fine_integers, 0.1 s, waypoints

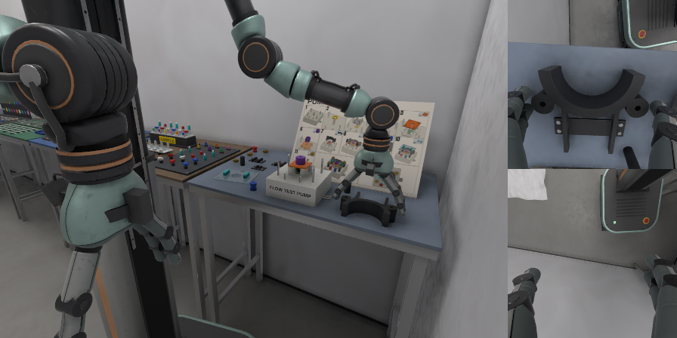R 183 -290 137, 0 0 -100, 0 100 0, 126, tips 0 -75 146, 12 74 147, -12 74 147. L 484 219 38, 0 0 -100, -97 24 0, 126, tips 0 81 143, 12 -81 143, -12 -81 143. Base. Camera 392 -471 374, -28 89 -35, 95 30 -2
18296,-29002,13720,-2,-31394,-3,12610,0,-7489,14558,1151,7364,14674,-1152,7364,14674,48370,21874,3765,19404,-24681,-45,12610,0,8072,14277,1152,-8113,14270,-1152,-8134,14262,0,0,0

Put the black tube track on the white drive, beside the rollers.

18288,-29012,13718,-1,-31405,4,12610,0,-7487,14559,1151,7360,14675,-1152,7360,14675,48398,21867,3624,19388,-24705,-23,12610,0,7585,14534,1151,-7259,14682,-1151,-7230,14674,5,-2,-4
